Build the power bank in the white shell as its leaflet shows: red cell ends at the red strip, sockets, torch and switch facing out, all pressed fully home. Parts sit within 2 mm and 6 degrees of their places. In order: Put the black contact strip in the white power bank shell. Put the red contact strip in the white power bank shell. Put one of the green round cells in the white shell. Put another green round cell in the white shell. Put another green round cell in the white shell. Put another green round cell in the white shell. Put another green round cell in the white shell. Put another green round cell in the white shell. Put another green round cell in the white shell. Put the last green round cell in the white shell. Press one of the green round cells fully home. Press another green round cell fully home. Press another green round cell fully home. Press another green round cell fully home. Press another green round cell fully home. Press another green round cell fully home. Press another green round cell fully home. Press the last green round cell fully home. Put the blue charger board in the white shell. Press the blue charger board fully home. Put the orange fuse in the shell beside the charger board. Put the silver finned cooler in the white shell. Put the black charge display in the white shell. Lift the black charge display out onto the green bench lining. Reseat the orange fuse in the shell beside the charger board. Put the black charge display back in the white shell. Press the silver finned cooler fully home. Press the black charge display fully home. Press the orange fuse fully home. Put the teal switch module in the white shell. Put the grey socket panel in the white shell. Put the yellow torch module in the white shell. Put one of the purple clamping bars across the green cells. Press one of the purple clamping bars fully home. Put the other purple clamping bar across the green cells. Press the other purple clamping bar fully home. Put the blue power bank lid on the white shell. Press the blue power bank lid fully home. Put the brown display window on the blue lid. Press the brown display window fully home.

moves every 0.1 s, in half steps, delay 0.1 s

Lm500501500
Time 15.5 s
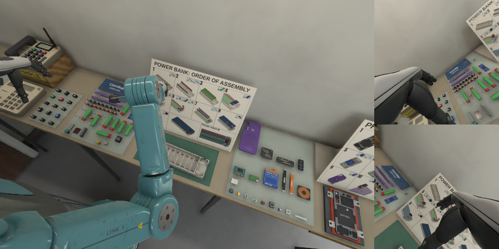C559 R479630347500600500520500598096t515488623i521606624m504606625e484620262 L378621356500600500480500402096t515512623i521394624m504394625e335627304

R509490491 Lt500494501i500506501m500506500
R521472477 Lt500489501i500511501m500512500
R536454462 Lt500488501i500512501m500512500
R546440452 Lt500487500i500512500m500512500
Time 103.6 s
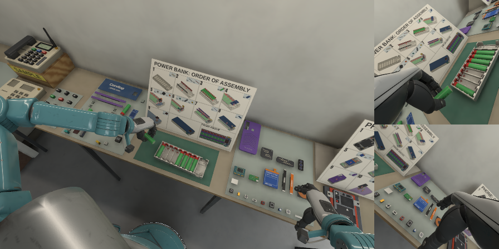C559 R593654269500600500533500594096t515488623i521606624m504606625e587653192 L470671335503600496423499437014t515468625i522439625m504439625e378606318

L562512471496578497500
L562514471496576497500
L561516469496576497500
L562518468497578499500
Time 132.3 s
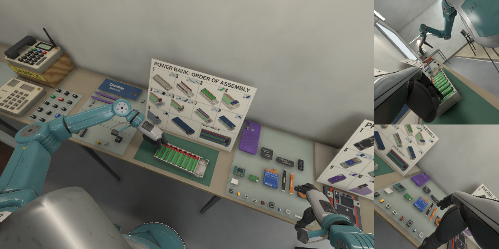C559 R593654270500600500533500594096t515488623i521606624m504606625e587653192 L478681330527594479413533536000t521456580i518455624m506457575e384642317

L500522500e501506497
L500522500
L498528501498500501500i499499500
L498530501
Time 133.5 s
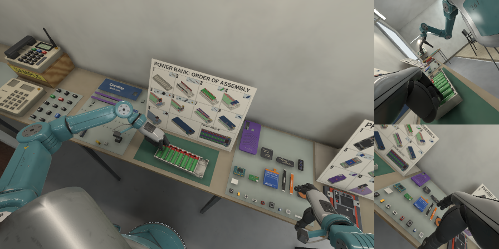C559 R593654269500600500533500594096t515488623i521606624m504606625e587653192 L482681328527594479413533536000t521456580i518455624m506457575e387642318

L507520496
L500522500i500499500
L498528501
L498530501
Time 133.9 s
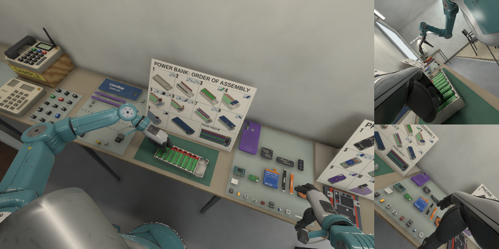C559 R593654269500600500533500594096t515488623i521606624m504606625e587653192 L484683327528594479413534535000t521456580i518455623m506457575e387644317

L497528499
L496514500i499498501
L498500501
L505494497i499497501e503488505
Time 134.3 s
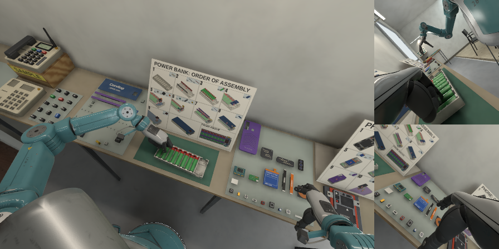C559 R593654269500600500533500594096t515488623i521606624m504606625e587653192 L483682327527594479413533535000t521456580i517454624m506457575e387643318

L513490495i499496501
L522494490
L527502487i500498501
L518512492
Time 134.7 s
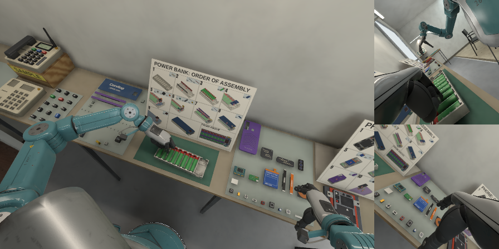C559 R593654269500600500533500594096t515488623i521606624m504606625e587653192 L488681326527594479413533536000t521456580i517453624m506457575e390642319

L505520497i500499500
L500522500
L497528499i500502499
L497530499i499498501
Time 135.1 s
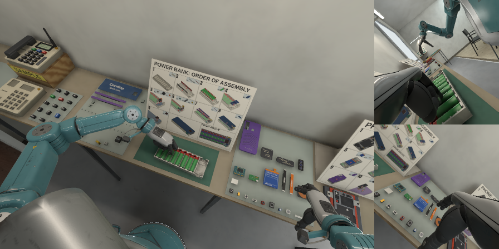C559 R593654269500600500533500594096t515488623i521606624m504606625e587653192 L489683325528593479413534535000t521456580i517452624m506457575e391644318

L496526500
L496514502i500499501
L500500500i500502499
L505492497
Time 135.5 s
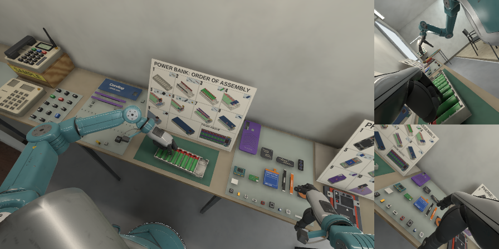C559 R593654269500600500533500594096t515488623i521606624m504606625e587653192 L489682325527594479413534535000t521456580i517452625m506457575e391643319

L512488493
L522492490i500499500
L527502487
L518514492
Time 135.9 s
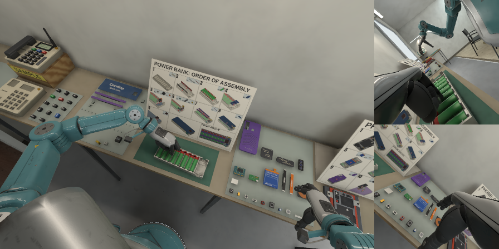C559 R593654269500600500533500594096t515488623i521606624m504606625e587653192 L493681323527594479413533536000t521456580i518455623m506457575e394643319

L505522497e505504502
L500522500
L500530500
L500530500i499497501
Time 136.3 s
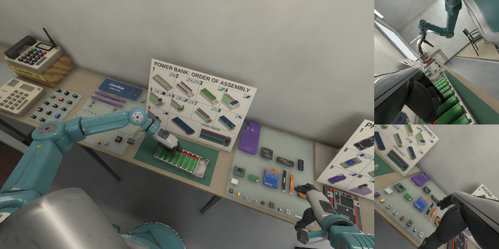C559 R593654269500600500533500594096t515488623i521606624m504606625e587653192 L494682323528594479413534535000t521457580i518456623m506457575e394643320

hold
hold
L498516501i499496502
L500500500i499495502
L505494497i499495502
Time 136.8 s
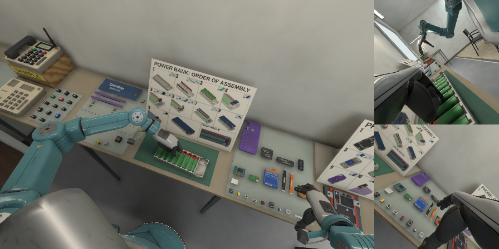C559 R593654269500600500533500594096t515488623i521606624m504606625e587653192 L494682323527594479413533535000t521456580i517453624m506457575e394643320

L512490493
L523494487
L527502487i500501500
L519514494i500501500
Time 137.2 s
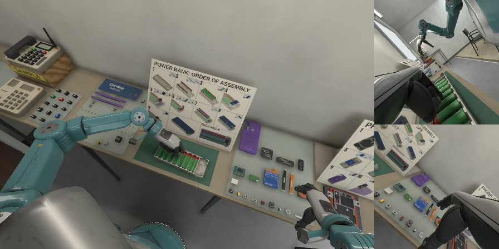C559 R593654269500600500533500594096t515488623i521606624m504606625e588653192 L497681321527594479413533536000t521456580i517451625m506457575e398643320

L506520499
L500522500i500501500
L497528499
L497528499
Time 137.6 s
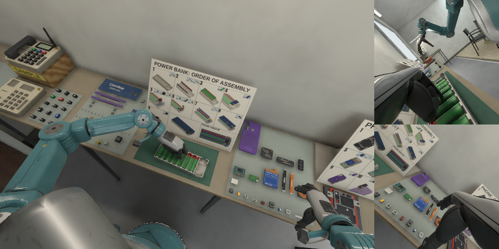C559 R593654269500600500533500594096t515488623i521606624m504606625e587653192 L499683321528594479413534535000t521456580i517452625m506457575e399644320

L496526500
L496512500
L497498499i500501500
L505492497e505486504
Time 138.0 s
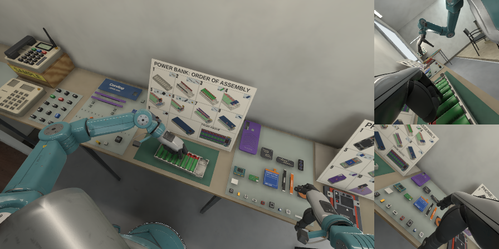C559 R593654269500600500533500594096t515488623i521606624m504606625e587653192 L499683321528594479413534535000t521456580i517451625m506457575e398644320

L512490493
L522494490
L527502487
L518512492
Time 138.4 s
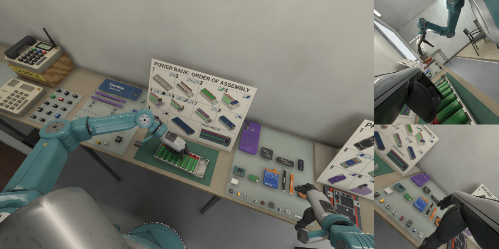C559 R593654269500600500533500594096t515488623i521606624m504606625e587653192 L502681319527594479413533536000t521456580i517454624m506457575e402643321

L506520499
L500524500i500498501
L498530501
hold
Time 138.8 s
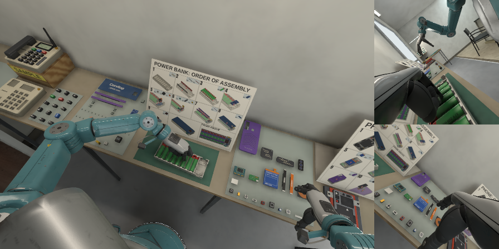C559 R593654269500600500533500594096t515488623i521606624m504606625e587653192 L504682319528594479413534535000t521456580i518454624m506457575e403644320

hold
L497514499i499498501
L497500499
L505494497
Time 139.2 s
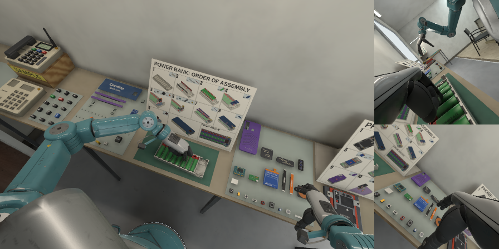C559 R593654269500600500533500594096t515488623i521606624m504606625e587653192 L504682319528594479413534535000t521456580i517452625m506457575e403644321

L513490495
L522494490
L526502488i500499500
L518512492
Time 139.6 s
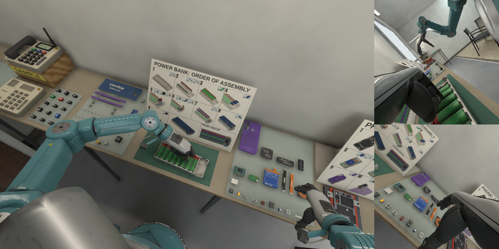C559 R593654269500600500533500594096t515488623i521606624m504606625e587653192 L507681317527594479413533535000t521456580i517453624m506457575e406643321

L507520496e506504499
L500522500i500498501
L498530501i500498501
hold
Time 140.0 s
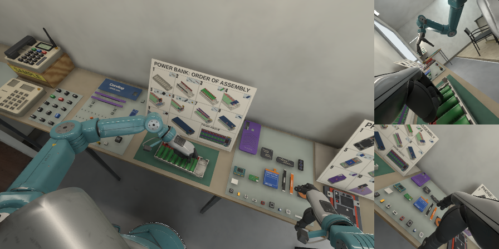C559 R593654269500600500533500594096t515488623i521606624m504606625e587653192 L509682316528593479413534535000t521456580i518455624m506457575e407644321

L497530499i499497501
L497516499
L499502498i499496501
L505494497i499496501
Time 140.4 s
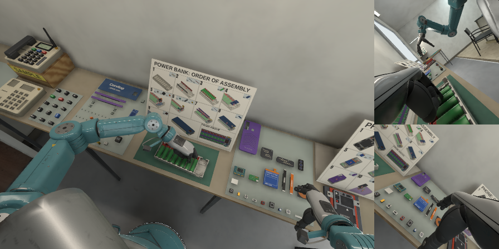C559 R593654269500600500533500594096t515488623i521606624m504606625e587653192 L509682316528594479413534535000t521456580i517453624m506457575e407644321

L512490493
L522494490
L528504489i500498501
L520514491
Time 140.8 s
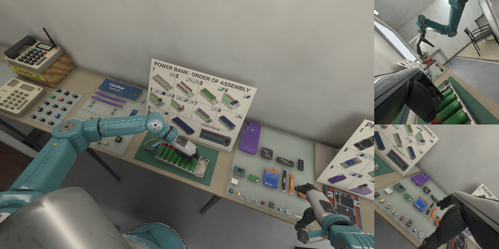C559 R593654269500600500533500594096t515488623i521606624m504606625e587653192 L512681315527594479413533535000t521456580i517453624m506457575e411643321

L505520497i500499500
L500522500
L498528501i500501500
L496530502
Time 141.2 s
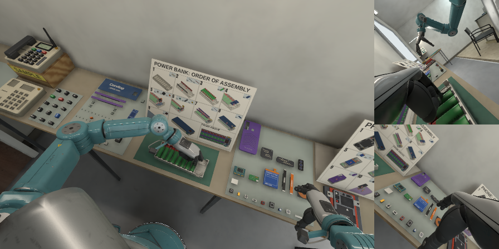C559 R593654269500600500533500594096t515488623i521606624m504606625e587653192 L515683314528593479413534535000t521456580i517452625m506457575e412645320

Li500502499
Li500502499
hold
L496528502i500503499
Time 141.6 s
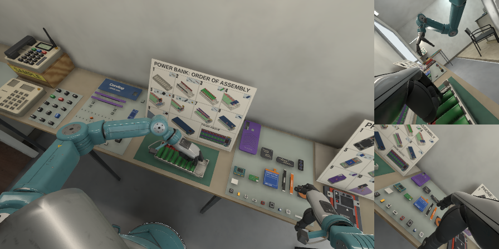C559 R593654269500600500533500594096t515488623i521606624m504606625e587653192 L514683314529593478413535535000t521456580i517451625m506457575e412645320

hold
L496524502i500504499
L496510502503500505500e500488504
L498492501505500509500
L502480499514498522500i500502499
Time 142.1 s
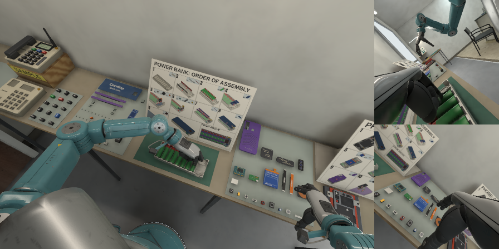C559 R593654269500600500533500594096t515488623i521606624m504606625e587653192 L514682314526595480412532536000t521456580i517452624m506457575e412642321

L504472495525498534500
L504474495528498535500i500499500
L505484497524500530500
L502492499514500517500
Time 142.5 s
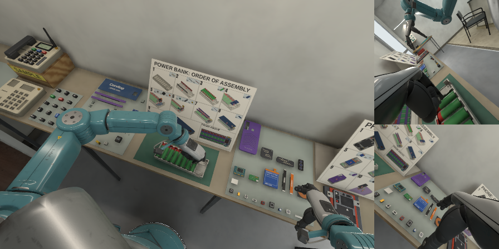C559 R594654269500600500533500594096t515488623i521606624m504606625e587653192 L514677314501600499408501538000t521456580i518455623m506457575e420627324

L500496500506500506500
hold
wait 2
Lt500499507i499490503
Lt498507528i497470505
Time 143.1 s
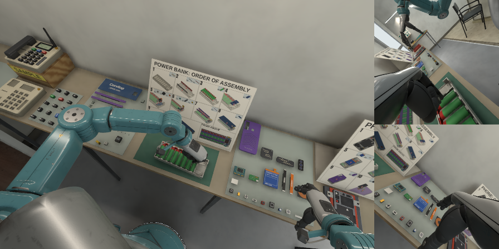C559 R593654269500600500533500594096t515488623i521606624m504606625e587653192 L514677314500600500408500538000t521456580i518455623m506457575e422626324

Lt496531543i497453503
Lt495550535i498454499
Lt496548516i500463495
Lt498528501
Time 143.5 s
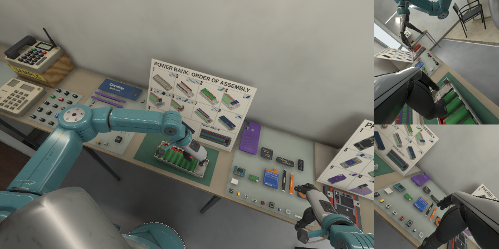C559 R593654269500600500533500594096t515488623i521606624m504606625e587653192 L514677314500600500408500538053t516500625i515407627m506457575e422626324

Lt499513498
hold
hold
L479492516t500496501i500503500
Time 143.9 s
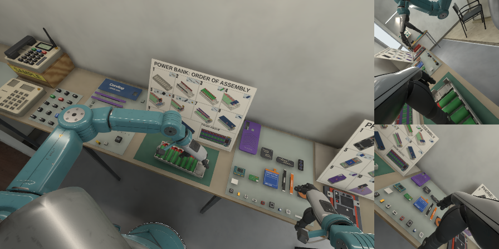C559 R593654270500600500533500594096t515488623i521606624m504606625e587653192 L514677314500600500408500538070t515512623i515398625m506457575e422626324

L454482532500502500500t500490502i500509501e458488507
L431474549t500485501i500511500e436484508
L418470559500502500500t500488501
L412470564
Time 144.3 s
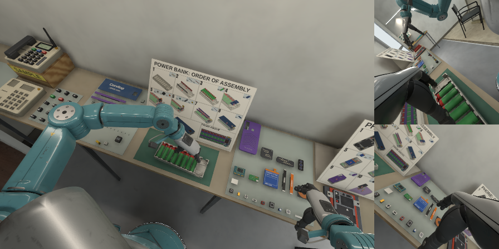C559 R593654269500600500533500594096t515488623i521606624m504606625e587653192 L503673322500600500408500539052t515500626i515410627m506457575e409623325

L410474565500504500500t500497497i499505490
L411478567t500494492i500511483
L411482567499502503500t501489483i501511483e443490492
L410488568499504503500t501490484i502508490e449492489
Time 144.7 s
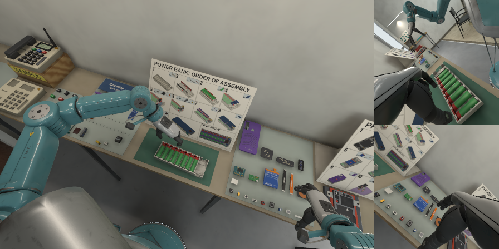C559 R593654270500600500533500594096t515488623i521606624m504606625e587653192 L484668336501600500409501541038t515492621i515420613m506457575e395623324

L410492568t501491489i501503497e456496490
L410500568t500497496i500502500e463500491
L411506571t499500500e473502492
L417512577t499499500i500504500m500500498e489504497
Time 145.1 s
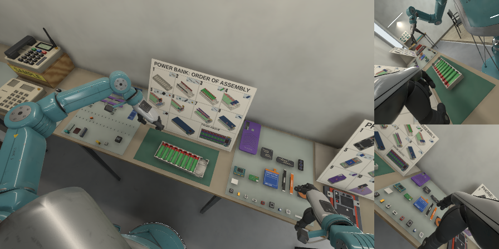C559 R593654270500600500533500594096t515488623i521606624m504606625e587653192 L464667350500600500410500543026t516482607i516425607m506457575e386623322

L423516581501498502500t500499500i500501500m500499500e503504501
L427520583501496502500t501498499i500499500e520506507
L436522583501494502500i500498500m500500501e537502509
L451520568501494502500e545498512
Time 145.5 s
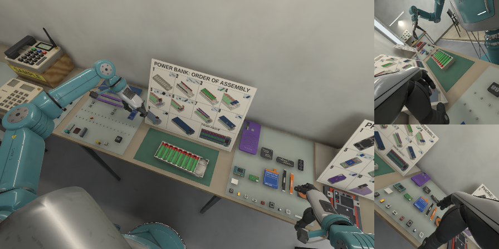C559 R593654270500600500533500594096t515488623i521606624m504606625e587653192 L448670368501600500409501541025t516481607i516426608m506456574e390624323

L466514551501496502500
L481508528
L495502512501498502500
L501500502
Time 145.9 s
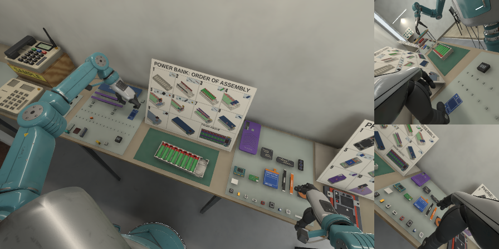C559 R593654270500600500533500594096t515488623i521606624m504606625e587653192 L441672377500600499408501538025t517480606i517425608m506456575e397623324

hold
hold
hold
hold
L500520500
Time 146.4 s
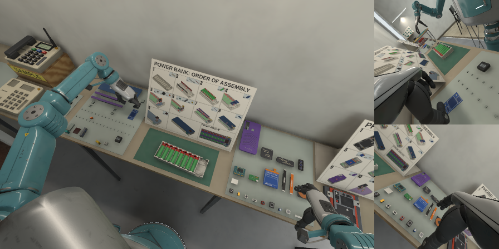C559 R593654270500600500533500594096t515488623i521606624m504606625e587653192 L441673377500600500408500538025t517480606i517425608m506456575e396623324

L502542499
L503552501
L503552501502500499500
L502550499
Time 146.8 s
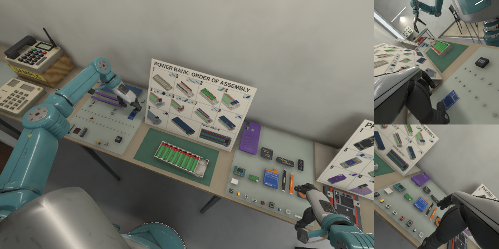C559 R593654270500600500533500594096t515488623i521606624m504606625e587653192 L442681377500600500408500538025t517480606i517425608m506456575e398628324

L502548499
L500540500
L500530500
L500514500
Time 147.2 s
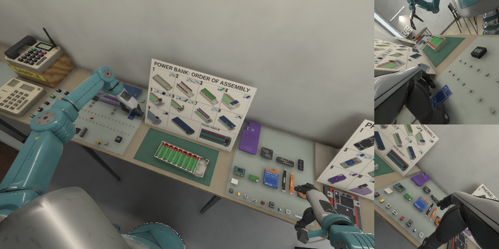C559 R593654270500600500533500594096t515488623i521606624m504606625e587653192 L442691377501600500408500538024t517480606i517426607m506456575e400632323

L500506500
hold
Lt500498500i500502501
Lt500496500i500504501
hold
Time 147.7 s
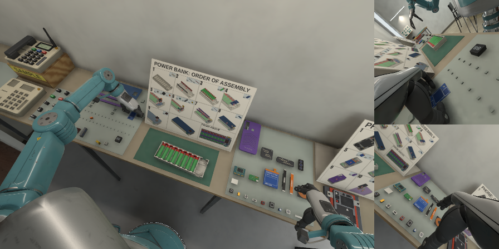C559 R594654269500600500533500594096t515488623i521606624m504606625e587653192 L442691377501600500408501538021t517478606i517428607m506456575e401632323

Li500504501
Lt500497501i500504501
Li500504501
Lt501497500i501504500
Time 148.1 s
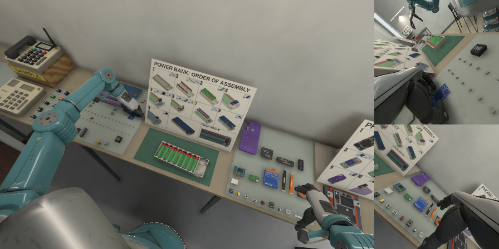C559 R593654269500600500533500594096t515488623i521606624m504606625e587653192 L442691377501600500408501538017t517476607i517431607m506457574e401632323

Lt501497500i501505501
Lt501497500
Lt500497500i500504501
Lt500500499i500501500
Lt500498499i500503499m500500497
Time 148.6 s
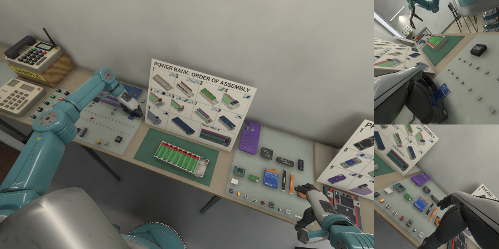C559 R594654269500600500533500594096t515488623i521606624m504606625e587653192 L442691377501600500408500538014t517474606i518435607m506457574e401632323

hold
Lt500496499i500504499m500500497
Lm500500497
Lm500500497
Lm500500497
